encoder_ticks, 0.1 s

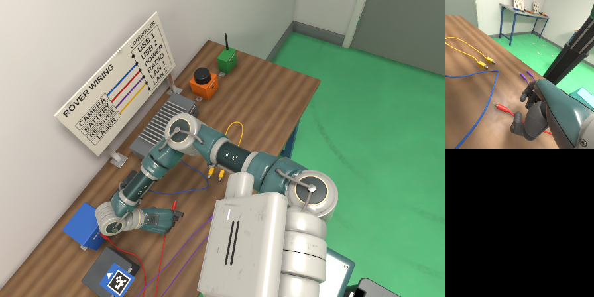R joints 84 8 -111 78 -75 104 55, 444 -29 862, 13 -30 -95, -93 -38 -1, 13, tips 17 27 106, 18 67 108, 6 44 74, -10 40 66, -22 39 60. Torso joints 713. Base. Camera 66 55 1804, 32 -35 -88, -85 -52 -11
2999,2136,785,2937,1195,3232,2674,13,17,27,106,18,67,108,6,44,74,-10,40,66,-22,39,60,713,0,0,2048

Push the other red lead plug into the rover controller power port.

2996,2141,783,2934,1190,3229,2666,13,17,27,106,18,67,108,6,43,73,-10,40,65,-21,39,60,713,0,0,2048
